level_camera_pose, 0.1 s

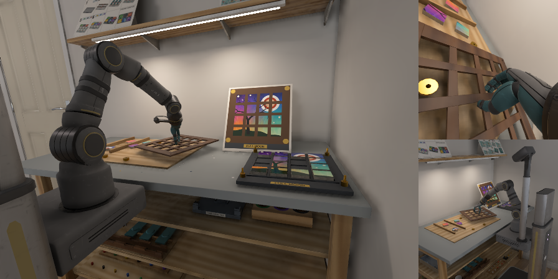R -175 226 992, 0 100 0, -4 0 100, 25, tips 12 21 104, 16 57 104, 4 61 105. Base. Camera 273, -1 22 98, 100 6 0
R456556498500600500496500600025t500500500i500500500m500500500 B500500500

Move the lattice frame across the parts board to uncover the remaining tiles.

R456557498499600500496500600010t502524491i501486496m500490496
